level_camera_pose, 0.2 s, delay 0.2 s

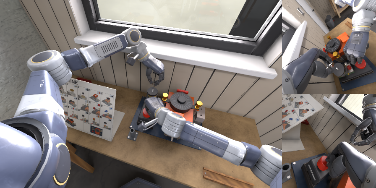R 34 557 367, -13 94 32, -33 -35 88, 0, tips 21 44 80, 17 47 124, 6 44 74, -10 40 66, -22 38 60. L 66 449 462, 0 100 0, -97 0 23, 7, tips 15 -34 125, 24 -57 125, 7 -56 125, -10 -43 56, -22 -42 51. Base. Camera 689, 0 76 65, 100 0 0
R508639342487594532467465588000t500500500i500500500m500500500r500500500l500500500 L516612366500600500403500523007t500500500i500500500m500500500r500500500l500500500 B500500500

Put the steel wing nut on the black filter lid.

R509643342489595530467468589000i500502501m500500501 L516616366500600500403500523000t500488497i498505499m499507497r500501500l501501501
